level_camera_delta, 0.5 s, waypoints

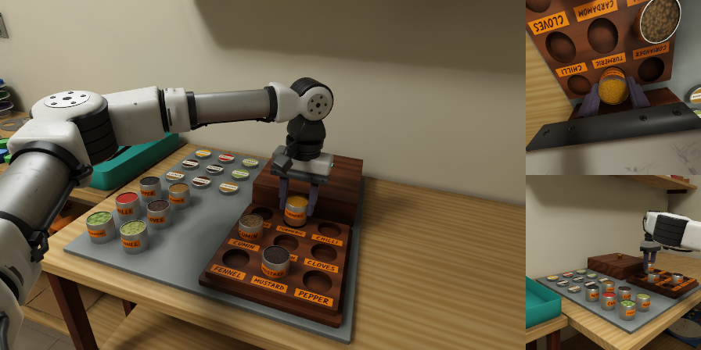R 88 362 537, 0 100 0, -95 0 32, 46. Base. Camera 1302, 2 48 88, 100 -5 0

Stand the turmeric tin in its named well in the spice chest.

R500513500500500500483
